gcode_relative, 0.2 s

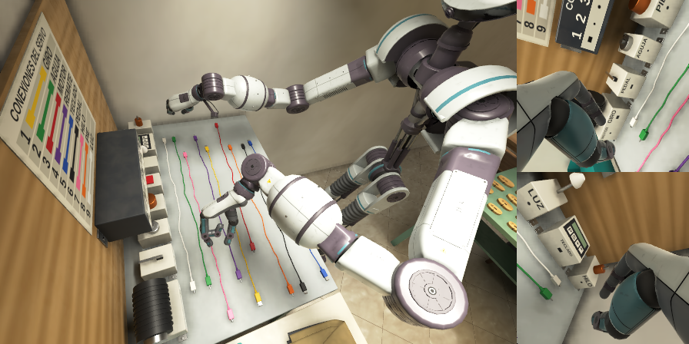R 899 -202 173, 27 -53 -80, 93 36 7, 13, tips 21 35 153, 23 82 155, 9 54 93. L 663 403 176, -8 58 -81, -99 -15 -1, 17, tips 21 -32 154, 23 -84 154, 9 -54 93. Base. Camera 647 699 869, -12 -64 -76, -99 2 14

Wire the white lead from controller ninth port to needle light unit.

T1 G91 G1 X8.4 Y4.7 Z-21.4 A-2.9 B-1.0 C1.8 S14.6
T2 G91 G1 X7.4 Y14.0 Z-21.6 A3.3 B0.0 C0.5 S16.8
